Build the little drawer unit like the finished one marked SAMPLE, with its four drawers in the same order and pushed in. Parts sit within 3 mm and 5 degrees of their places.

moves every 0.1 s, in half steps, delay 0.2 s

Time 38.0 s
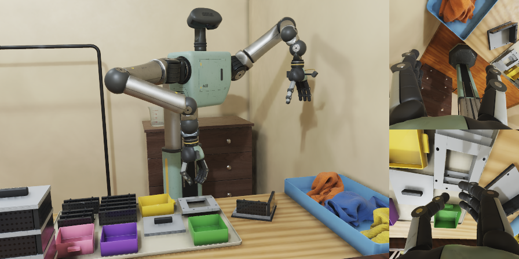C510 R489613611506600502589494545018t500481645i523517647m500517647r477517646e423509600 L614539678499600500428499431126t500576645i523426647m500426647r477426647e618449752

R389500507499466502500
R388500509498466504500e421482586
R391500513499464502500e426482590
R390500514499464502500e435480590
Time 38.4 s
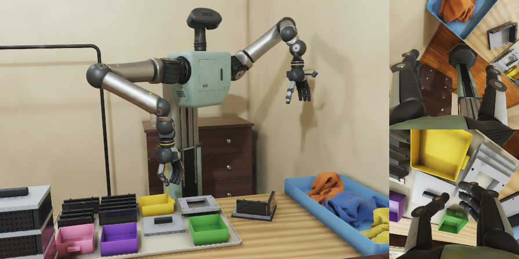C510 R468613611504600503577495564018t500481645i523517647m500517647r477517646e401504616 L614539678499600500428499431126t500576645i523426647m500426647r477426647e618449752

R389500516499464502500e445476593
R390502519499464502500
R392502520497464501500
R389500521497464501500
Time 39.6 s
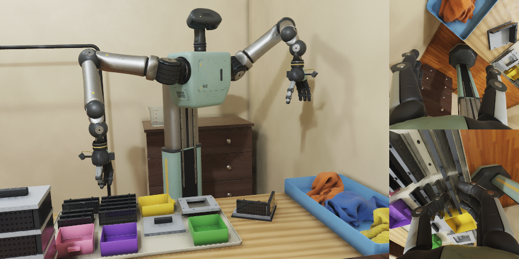C510 R393616621501600502505498600018t500481645i523517647m500517647r477517646e379487665 L614539678499600500428499431126t500576645i523426647m500426647r477426647e618449751

R405518506497472501500e499508493
R426518505499486502500e499512488
R453522505
R480528504
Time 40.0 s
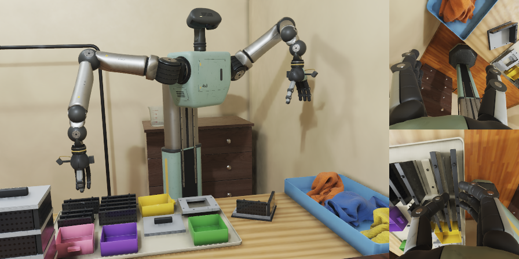C510 R371620622501600500483500599018t500481645i523517647m500517647r477517646e379487665 L614539678499600500428499431126t500576645i523426647m500426647r477426647e618449751

R496520503
hold
R501500503
hold
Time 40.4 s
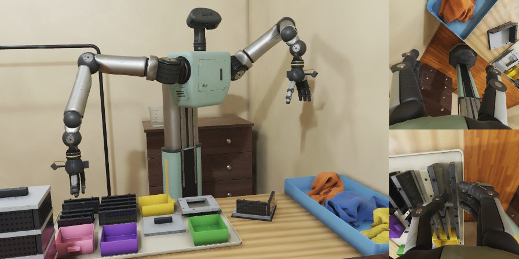C510 R367625622500600500483500598018t500481645i523517647m500517647r477517646e379490663 L614539678499600500428499431126t500576645i523426647m500426647r477426647e618449751

hold
R499498502500498500500
R501502503
R504516502
R506528501498502499500
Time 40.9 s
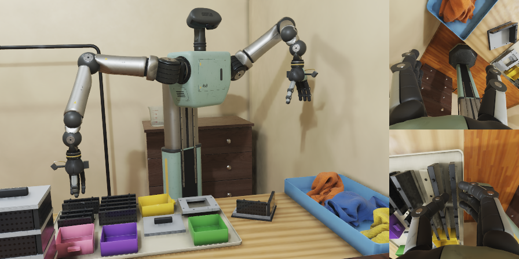C510 R367625622500600500482500598018t500481645i523517647m500517647r477517646e379491663 L614539678499600500428499431126t500576645i523426647m500426647r477426647e618449751

R506530501
R503526504t500503500i500496500m500497500r500498501
R501516503t500505500i500494500m500494500r500496501
R499506502t500505500i500494499r500495500
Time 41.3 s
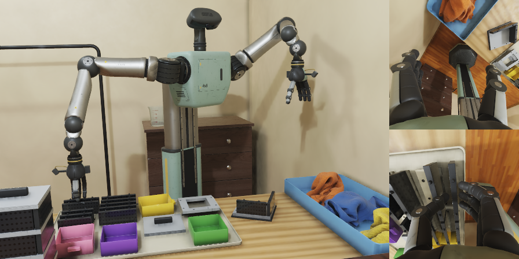C510 R368631622501600500483500598018t500481645i523517647m500517647r477517646e379494661 L614539678499600500428499431126t500576645i523426647m500426647r477426647e618449751

Rt500505500i500495500m500495500r500494500
Rt500504499i500497499m500498499r500497499
Rt500511495i500494497m500494497r500495497
Rt500516492i500491496m500492496r500493496
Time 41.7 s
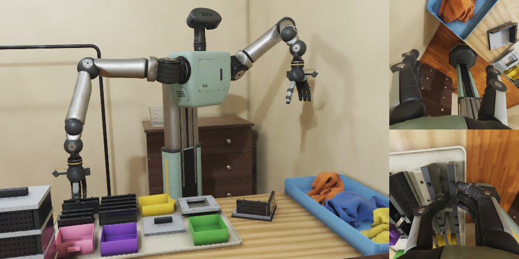C510 R368633622500600500483500598009t500485646i523512647m500512647r477513647e379496660 L614539678499600500428499431126t500576645i523426647m500426647r477426647e618449751

Rt500515493i500493497
R501498503t500516493i500491497m500491497r500492497
R503498504t500517492i500490496m500490496r500491497
hold
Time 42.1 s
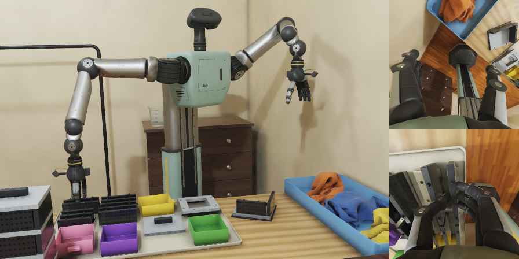C510 R368633622500600500483500598007t500487645i523511646m500511646r477512646e379496660 L614539678499600500428499431126t500576645i523426647m500426647r477426647e618449751

hold
R501482503e499494506
R501466503e499478515
R501462503500500500500e500476513
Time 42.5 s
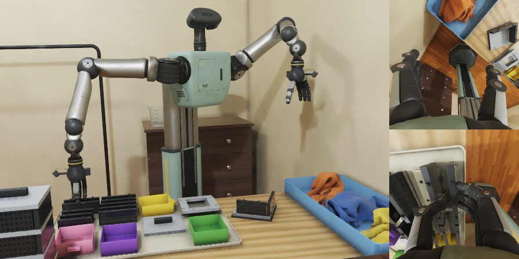C510 R368633622500600500483500598007t500487644i523511646m500511646r477512646e379496660 L614539678499600500428499431126t500576645i523426647m500426647r477426647e618449751

R500466504
R499478502
hold
hold
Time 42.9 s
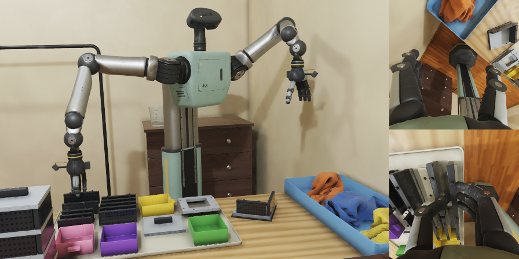C510 R368626622500600500483500599007t500487644i523511646m500511646r477512646e379491663 L614539678499600500428499431126t500576645i523426647m500426647r477426647e618449751

R501498503
R501494503
R500480504
R500460504500502500500
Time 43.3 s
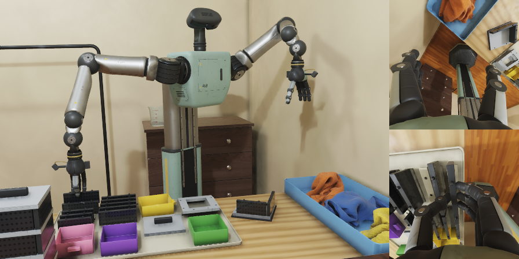C510 R368626622501600500483500598007t500487644i523511646m500511646r477512646e379491663 L614539677499600500428499431126t500576645i523426647m500426647r477426647e618449751

R504434502500512500500
R511418501500524500500e505452538
R530426499500532500500
R554450496501536498500
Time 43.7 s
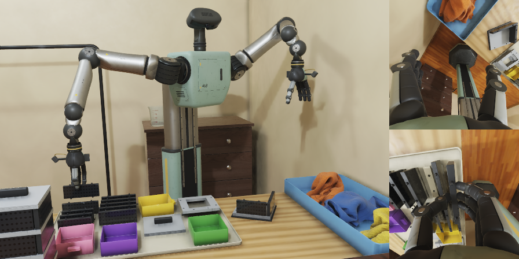C510 R369615622500600500489500599007t500487644i523511646m500511646r477512646e379485666 L614539678499600500428499431126t500576645i523426647m500426647r477426647e618449751

R580478491501536498500
R600498487500536500500e496516494
R610506486500536500500e496526482
R613506485500536500500e496530471
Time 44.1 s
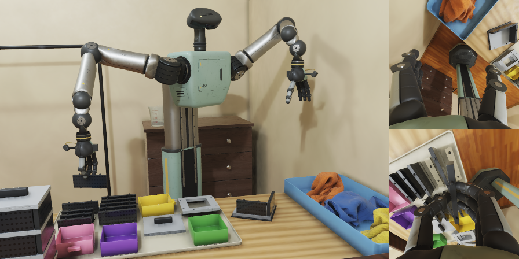C510 R379606621501600500512500599007t500487644i523511646m500511646r477512646e380479671 L614539678499600500428499431126t500576645i523426647m500426647r477426647e618449751

R613508489501536498500e498532459
R611506488501536498500e501532449
R611506488501536498500e504534439
R609506487500536500500e512540428
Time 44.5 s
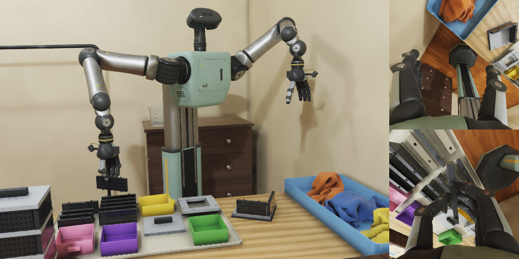C510 R406608617501600501541499591007t500487644i523511646m500511646r477512646e379485666 L614539678499600500428499431126t500576645i523426647m500426647r477426647e618449751

R609506487500538500500
R612506487501538498500
R611504488501536498500
R612506491500536500500
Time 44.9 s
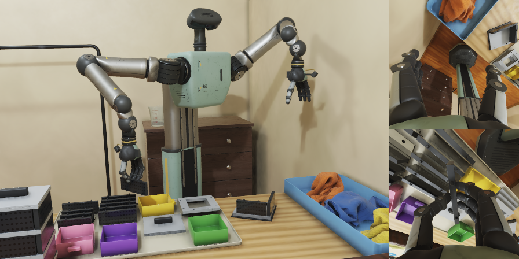C510 R430610614501600501564499577007t500487644i523511646m500511646r477512646e381493651 L614539678499600500428499431126t500576645i523426647m500426647r477426647e618449751

R609506496500538500500
R611506502501538498500
R611506511501538498500
R611506520500538500500
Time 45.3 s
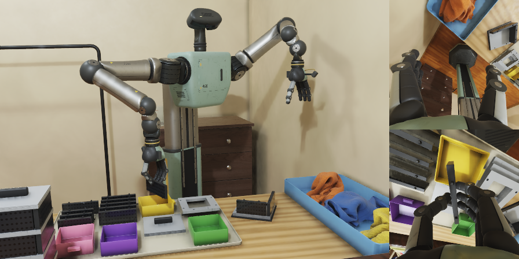C510 R454612612501600501582498557007t500487644i523511646m500511646r477512646e391500629 L614539678499600500428499431126t500576645i523426647m500426647r477426647e618449751

R606506529500538500500
R606506533501538498500e610526419
R607506536501538498500e621522424
R607506531500536500500e629526435
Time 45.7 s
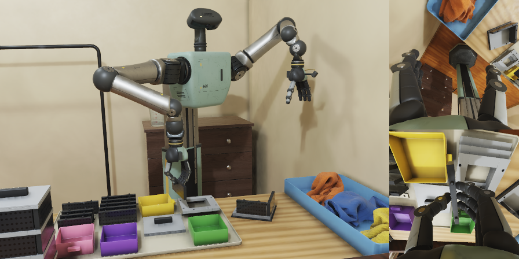C510 R478614616501600502595498532007t500487644i523511646m500511646r477512646e409507609 L614539678499600500428499431126t500576645i523426647m500426647r477426647e618449752

R607510531500536500500e631530447
R608512525501538498500
R609514519501538498500
R609514514501538498500
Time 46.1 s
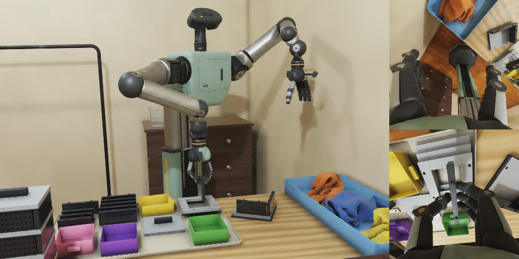C510 R501617622501600501600499506007t500487644i523511646m500511646r477512646e436513594 L614539678499600500428499431126t500576645i523426647m500426647r477426647e618449752

R607516509500536500500
R606516504500536500500
R588518504501530498500e588516508
R568518503501522498500
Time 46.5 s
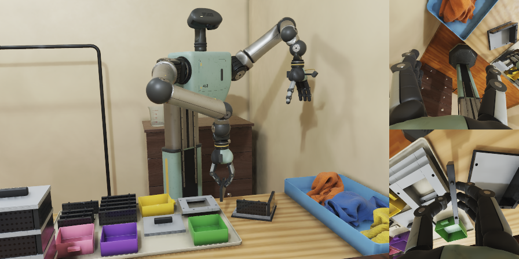C510 R522620624502600501598499481007t500487644i523511646m500511646r477512646e462518591 L614539678499600500428499431126t500576645i523426647m500426647r477426647e618449752

R536522500
R511526501
R499518502498500499500
hold
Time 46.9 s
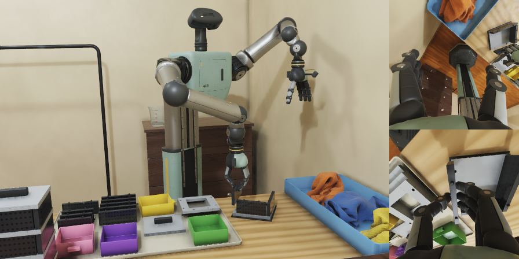C510 R537625624501600502594499465007t500487644i523511646m500511646r477512646e477522592 L615539678499600499428499431126t500576645i523426647m500426647r477426647e618449752

hold
hold
hold
hold
R497498501
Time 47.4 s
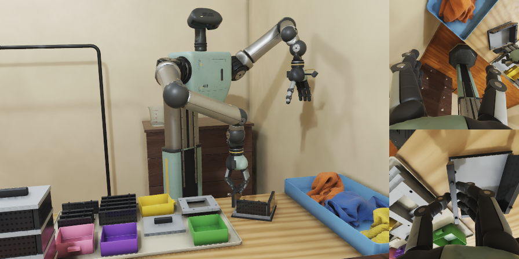C510 R537627624502600501594499465007t500487644i523511646m500511646r477512646e477523593 L615539678499600499428499431126t500576645i523426647m500426647r477426647e618449752

hold
hold
hold
R504510500500502500500
R510520498497502501500
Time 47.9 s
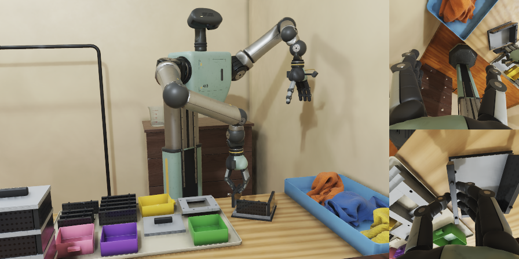C510 R537627624502600501594499465007t500487644i523511646m500511646r477512646e477523593 L615539678499600500428499431126t500576645i523426647m500426647r477426647e618449752

R507518499
R503512499
R500512500
R499512502
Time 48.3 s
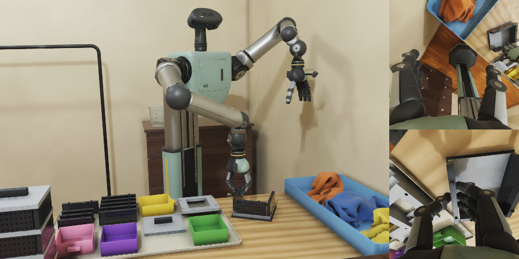C510 R539630624501600500594499465007t500487644i523511646m500511646r477512646e479525594 L615539678499600500428499431126t500576645i523426647m500426647r477426647e618449752

hold
hold
R497502501
hold
Rt500513495i500493498m500493498r500493498
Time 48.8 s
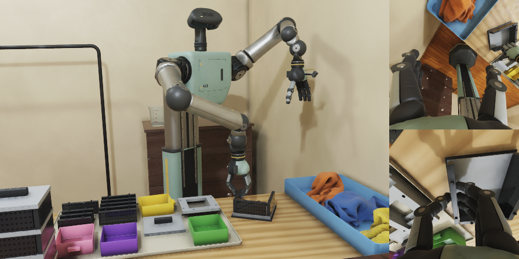C510 R539633624502600500594499465007t500487644i523511646m500511646r477512646e480527594 L614539678499600499428499431126t500576645i523426647m500426647r477426647e618449752

R497500501t500504498i500498499m500497499r500498499
R497498501t500499500i500501500m500501500r500501500
hold
Rt500499500i500501500m500501500r500501500
Ri500501500m500501500r500501500
Rt500497500i500503500m500503500r500503500
Rt500493500i500507500m500507500r500506500
Rt500493500
Rt500495500
Rt500499500i500501500m500501500r500501500
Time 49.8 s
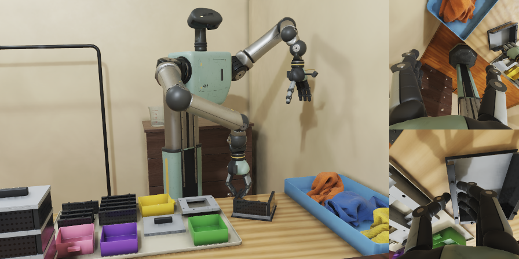C510 R539633624501600500594499465015t500483645i523515647m500515647r477516646e479527594 L615539678499600499428499431126t500576645i523426647m500426647r477426647e618449752

R499488502t500498500i500503500m500502500r500503500
R497470501t500497500i500503500m500503500r500503500
R487454496500496500500
R469444487500486500500
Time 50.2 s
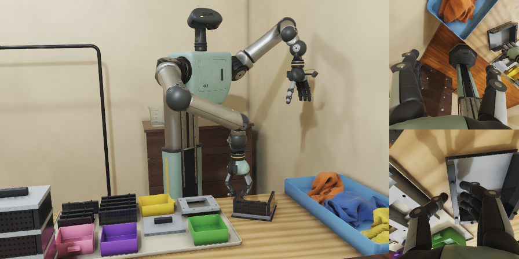C510 R539632624501600500594499465023t500479645i523520647m500520647r477519647e479526594 L615539678499600499428499431126t500576645i523426647m500426647r477426647e618449752

R454444479500476500500e450458484
R445446475500468500500e446452487
R442456473500464500500e437462491
R440468472499464502500
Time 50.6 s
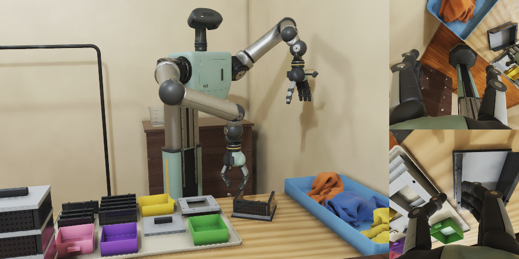C510 R535622622502600500596498471029t500476645i523522647m500522647r477522647e472519591 L615539678499600499428499431126t500576645i523426647m500426647r477426647e618449752

R436480471499462502500
R434490467499462502500
R429500467502462501500
R428506466500462500500
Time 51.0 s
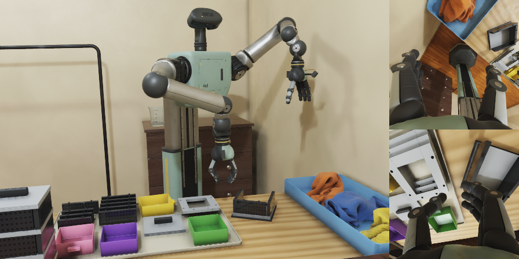C510 R521614615502600500600498501029t500476645i523522647m500523647r477522647e457512590 L614539678499600499428499431126t500576645i523426647m500426647r477426647e618449752

R428508466500462500500
R428508466499462502500
R428506466499462502500
R428506466499462502500
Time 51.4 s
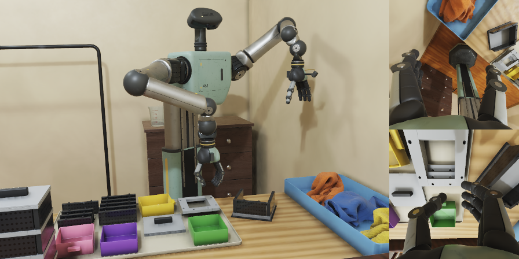C510 R505615607502600501596498529029t500476645i523522647m500523647r477522647e439511593 L614539678499600500428499431126t500576645i523426647m500426647r477426647e618449752

R428506466500462500500
R429506467498462499500
R428508466497462501500
R429508467499462502500
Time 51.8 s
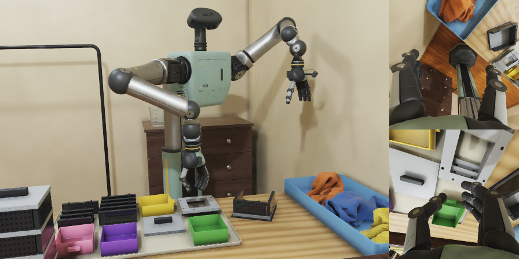C510 R490616599501600501584498555029t500476645i523522647m500523647r477522647e424509599 L614539678499600500428499431126t500576645i523426647m500426647r477426647e618449752

R429506467500462500500
R430506465498462499500
R428506466497462501500
R429506467499462502500
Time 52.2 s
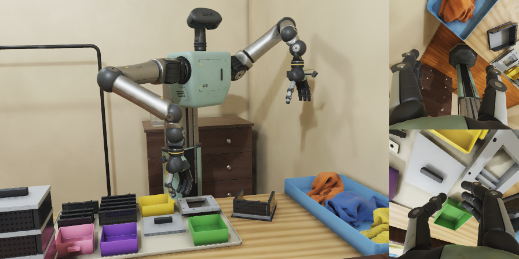C510 R474618591501600501565498576029t500476645i523522647m500523647r477522647e413507606 L614539678499600500428499431126t500576645i523426647m500426647r477426647e618449752

R429508467500462500500
R429508467498462499500
R429508467497462501500
R429510467499462502500
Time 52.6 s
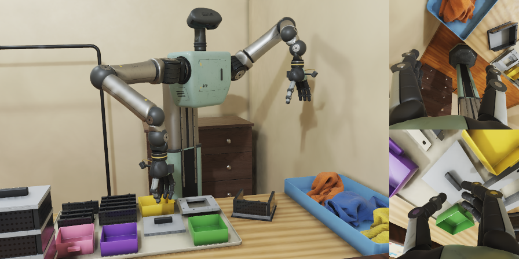C510 R461620584501600501544499590029t500476645i523522647m500523647r477522647e405505612 L614539678499600500428499431126t500576645i523426647m500426647r477426647e618449752

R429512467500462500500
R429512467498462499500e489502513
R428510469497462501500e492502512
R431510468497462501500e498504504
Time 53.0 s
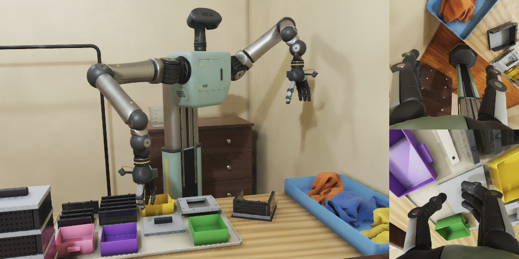C510 R444623576501600501514499599029t500476645i523522647m500523647r477522647e402504616 L614539678499600500428499431126t500576645i523426647m500426647r477426647e618449752

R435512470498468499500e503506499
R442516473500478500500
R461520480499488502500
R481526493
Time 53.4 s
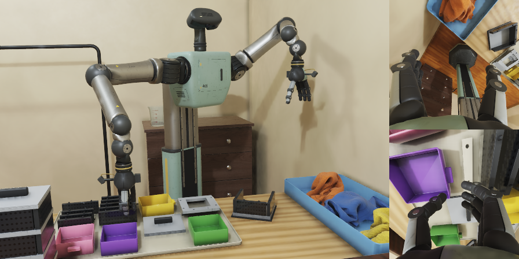C510 R428626568501600500488500599029t500476645i523522647m500523647r477522647e400504617 L614539678499600500428499431126t500576645i523426647m500426647r477426647e618449752

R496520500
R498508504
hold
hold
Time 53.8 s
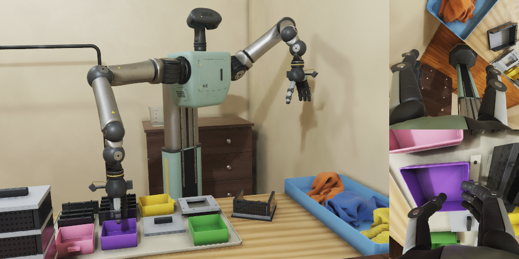C510 R423631565500600500482500598029t500476645i523522647m500523647r477522647e402506615 L614539678499600500428499431126t500576645i523426647m500426647r477426647e618449752

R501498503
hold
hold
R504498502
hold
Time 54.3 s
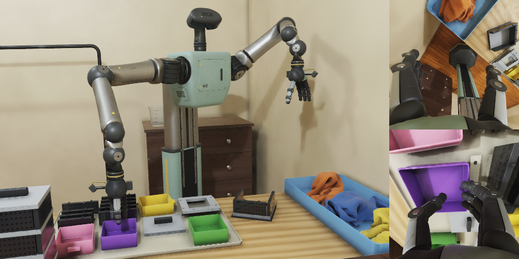C510 R423631565500600500482500598029t500476645i523522647m500523647r477522647e403506615 L614539678499600500428499431126t500576645i523426647m500426647r477426647e618449752

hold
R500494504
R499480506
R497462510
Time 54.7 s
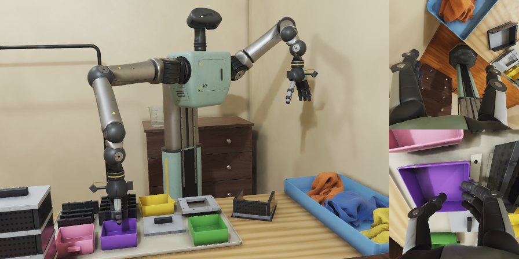C510 R423632565500600500482500598029t500476645i523522647m500523647r477522647e403506615 L614539678499600500428499431126t500576645i523426647m500426647r477426647e618449752

R497450519
R496446527
R495464529
R496490527
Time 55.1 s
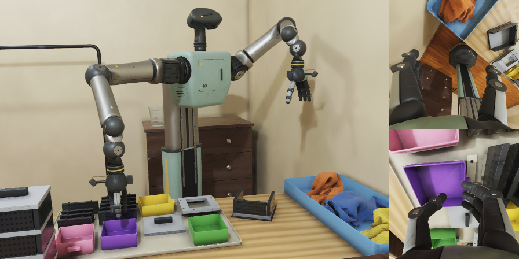C510 R423625567500600500482500598029t500476645i523522647m500523647r477522647e399504619 L614539678499600500428499431126t500576645i523426647m500426647r477426647e618449752

R496522527502502501500
R496546527
R497548519
R499536511
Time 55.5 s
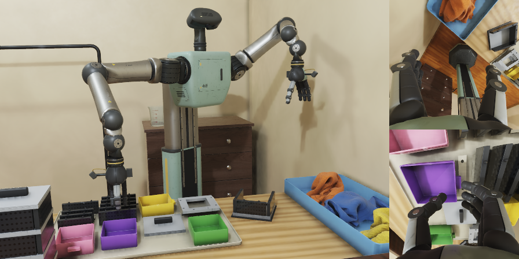C510 R422621572500600500483500598029t500476645i523522647m500523647r477522647e395503623 L614539678499600499428499431126t500576645i523426647m500426647r477426647e618449751

R500520504
hold
hold
hold
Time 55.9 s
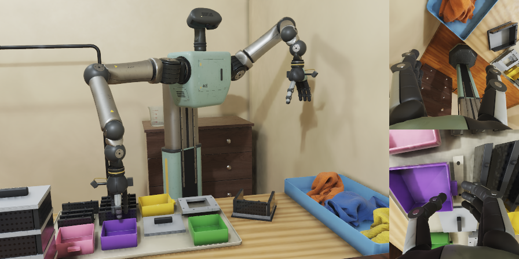C510 R422631575500600501483499599029t500476645i523522647m500523647r477522647e398504620 L614539678499600500428499431126t500576645i523426647m500426647r477426647e618449752

hold
R499506502
R501516503
R501524503501500498500
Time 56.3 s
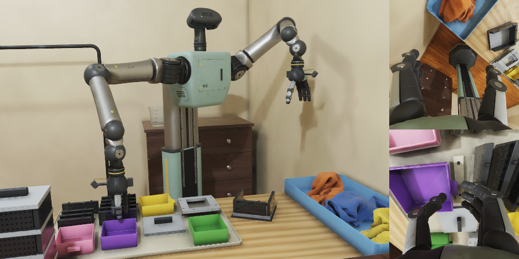C510 R422631575500600500483500599029t500476645i523522647m500523647r477522647e398504620 L614539678499600500428499431126t500576645i523426647m500426647r477426647e618449752

R501528503
R501524503
R502518501t500501500i500498500m500498500r500498500
R501510503t500505500i500495500m500494500r500495500
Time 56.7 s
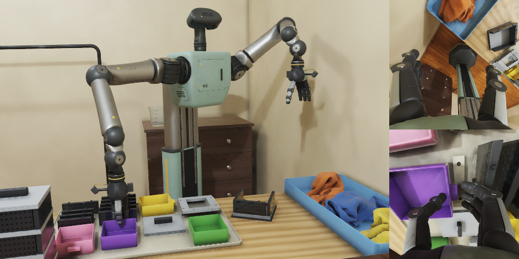C510 R422637575501600501483499599029t500476645i523522647m500523647r477522647e400505617 L614539678499600500428499431126t500576645i523426647m500426647r477426647e618449752

R500504504t500508500m500491500r500491500
Ri500495500m500495500r500495500
R499498502i500494500m500494500r500495500
Rt500499500m500499500r500496500
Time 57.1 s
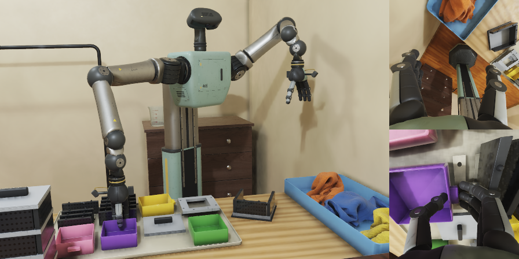C510 R422639575501600501483499599019t500480645i523518647m500517647r477517647e402506615 L614539678499600500428499431126t500576645i523426647m500426647r477426647e618449752

Rt500505498i500498499m500496499r500497499
R501496503t500515494i500495497m500492497r500493497
R501482503t500523489i500491496m500488495r500490496
R499468502t500523489i500490496r500490496
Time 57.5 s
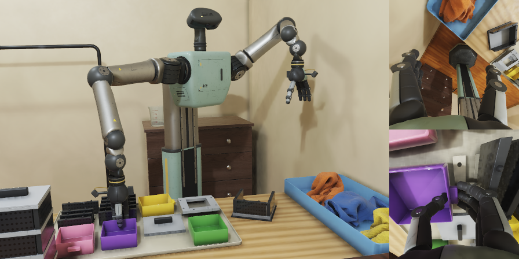C510 R422639575501600501483499599017t500481645i523515647m500515647r477514647e402506615 L614539678499600500428499431126t500576645i523426647m500426647r477426647e618449752

R498462504m500487495r500489496
R498464504
R501478503i500490496
hold
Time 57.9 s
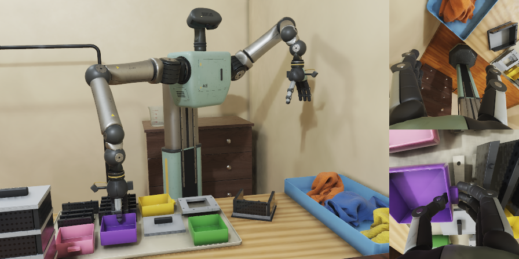C510 R422634575501600501483499599013t500484644i523514646m500515647r477513646e399504618 L614539678499600500428499431126t500576645i523426647m500426647r477426647e618449752

R502498501
hold
R501494503
R506482505
